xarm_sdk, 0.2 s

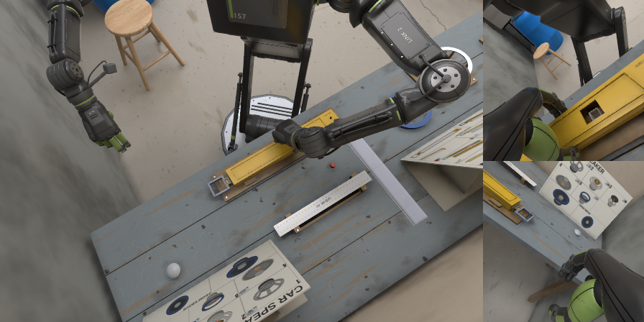R 461 -332 156, 0 0 -100, 71 70 0, 42, tips 15 18 124, 23 75 125, 6 75 125, -10 41 66, -21 39 60. L 317 148 46, 3 -2 -100, 71 71 1, 49, tips 15 -14 124, 23 -78 125, 7 -78 125, -10 -43 56, -22 -41 51. Base. Camera 743 181 951, -34 -17 -93, -25 96 -8
right.set_servo_cartesian([460.8, -332.4, 156.2, -180.0, -0.4, 134.7])
right.set_gripper_position(372)
right.move_thumb(14.8, 18.2, 123.8)
right.move_index(23.5, 75.0, 125.0)
right.move_middle(6.4, 75.3, 125.4)
right.move_ring(-9.8, 40.6, 66.3)
right.move_little(-21.0, 38.7, 59.7)
left.set_servo_cartesian([316.5, 147.8, 45.5, 179.7, 1.9, 134.9])
left.set_gripper_position(437)
left.move_thumb(14.8, -13.9, 124.2)
left.move_index(23.4, -78.3, 125.0)
left.move_middle(6.6, -78.3, 125.0)
left.move_ring(-9.9, -42.9, 55.8)
left.move_little(-21.8, -41.5, 50.9)
base.move(0.0, 0.0, 0.0)

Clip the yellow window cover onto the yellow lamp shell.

right.set_servo_cartesian([460.7, -332.5, 155.8, -179.9, -0.4, 134.7])
right.move_thumb(14.7, 18.3, 123.8)
right.move_index(23.4, 74.9, 125.0)
right.move_ring(-9.9, 40.7, 66.5)
right.move_little(-20.7, 38.7, 59.7)
left.set_servo_cartesian([316.6, 147.9, 46.0, 179.6, 1.9, 134.9])
left.set_gripper_position(306)
left.move_thumb(18.7, -58.9, 109.2)
left.move_index(21.5, -55.9, 120.2)
left.move_middle(5.6, -55.8, 117.9)
left.move_ring(-10.0, -43.1, 55.4)
left.move_little(-21.3, -41.1, 51.7)
base.move(-0.1, 0.1, 0.0)
